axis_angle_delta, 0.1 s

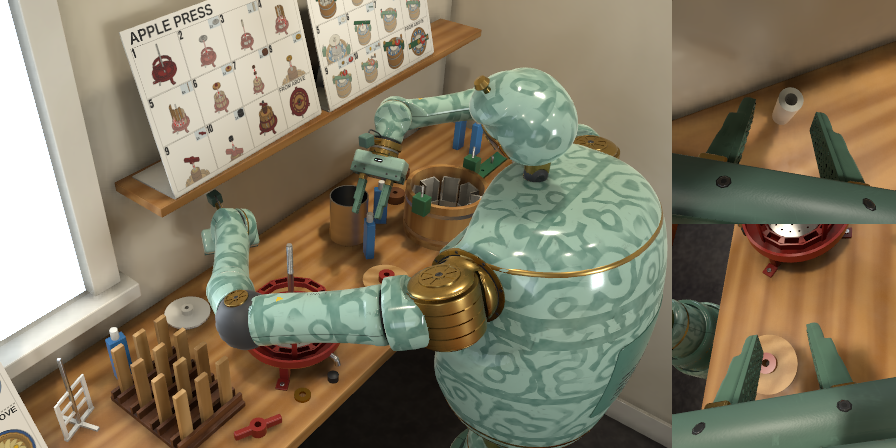R 442 -86 184, -17 63 -75, 96 27 1, 41. L 669 116 98, 58 -39 -72, -56 -83 0, 50. Base. Camera -287 916 1057, 51 -63 -59, -77 -63 1

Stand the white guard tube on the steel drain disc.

right position: 0.0 0.0 0.0
left position: 0.2 -0.2 0.0; rotation: 0.08 -0.82 0.57 0.4
base: 0.0 0.0 0.0
